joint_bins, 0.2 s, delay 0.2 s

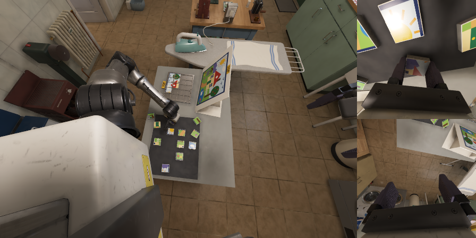R joints 118 8 -94 80 -63 95 -108, 499 43 588, 0 0 -100, 0 100 0, 94. L joints -13 64 -42 120 34 -63 95, 211 354 25, 0 -1 -100, -70 72 0, 46. Torso joints 550. Base. Head 75 69. Camera 174 54 813, 9 35 -93, 97 -26 0

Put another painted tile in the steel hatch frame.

128 128 128 128 128 128 128 255 127 136 131 133 134 129 129 97 128 128 128 128 128 128
